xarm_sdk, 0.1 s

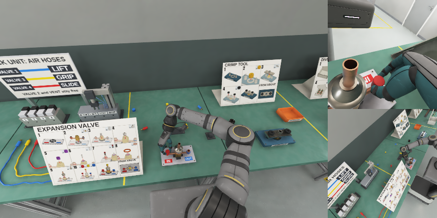R 365 93 53, -34 -22 -91, -52 85 -1, 9, tips 12 24 104, 13 54 105, 5 38 54. Base. Camera 20 150 740, 69 -8 -72, -11 -99 0
arm.set_servo_cartesian([365.3, 93.0, 53.4, -179.5, -24.1, -148.7])
arm.set_gripper_position(99)
arm.move_thumb(12.3, 24.1, 103.8)
arm.move_index(12.8, 54.4, 104.6)
arm.move_middle(5.4, 37.8, 53.8)
base.move(0.0, 0.0, 0.0)

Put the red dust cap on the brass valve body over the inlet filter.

arm.set_servo_cartesian([365.5, 93.0, 53.2, -179.5, -24.1, -148.7])
arm.set_gripper_position(0)
arm.move_thumb(13.1, 28.3, 103.2)
arm.move_index(13.6, 50.1, 103.9)
arm.move_middle(5.4, 37.8, 53.7)
base.move(-0.1, -0.1, 0.0)
